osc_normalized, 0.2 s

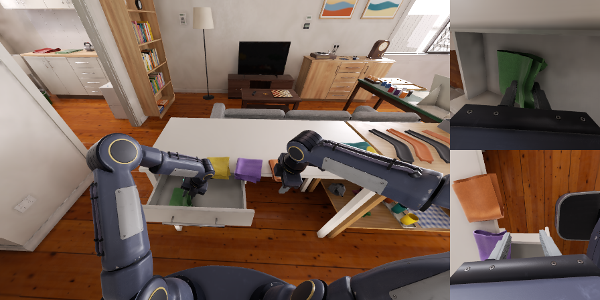R 414 -190 954, 20 0 -98, -98 0 -20, 56. L 455 208 766, 0 45 -89, 0 -89 -45, 30. Base. Camera 57 4 1427, 75 4 -66, 5 -100 0

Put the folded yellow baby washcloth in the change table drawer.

[0.000, 0.000, 0.000, 0.000, 0.000, 0.000, -0.01, -0.003, -0.058, 0.122, 0.000, 0.000, 0.000, 0.45, 0.000, 0.000, 0.000]
